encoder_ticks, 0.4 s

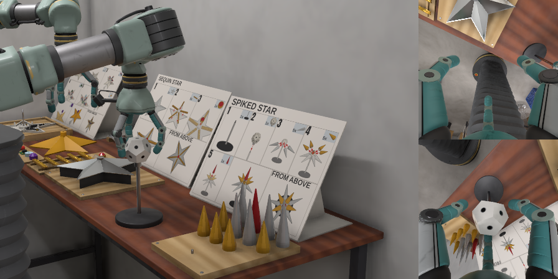R joints 106 22 -110 94 -103 90 -148, 515 -87 173, 0 0 -100, 99 15 0, 82, tips 0 -49 147, 43 24 146, -42 24 147. L joints 104 35 -92 102 -116 115 -15, 488 160 252, 0 0 -100, 71 -70 0, 113, tips 0 65 146, 56 -32 147, -56 -32 147. Torso joints 381. Base. Camera -465 -1342 595, 68 69 -25, 72 -70 0
3249,2300,801,3119,876,3072,368,82,0,-49,147,43,24,146,-42,24,147,3236,2448,1001,3209,732,3353,1873,113,0,65,146,56,-32,147,-56,-32,147,381,0,0,2048

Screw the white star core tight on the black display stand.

3248,2300,800,3116,877,3073,362,72,0,-44,147,39,22,146,-38,22,147,3235,2448,1001,3209,732,3353,1873,114,0,65,147,56,-32,147,-56,-32,147,381,0,0,2048
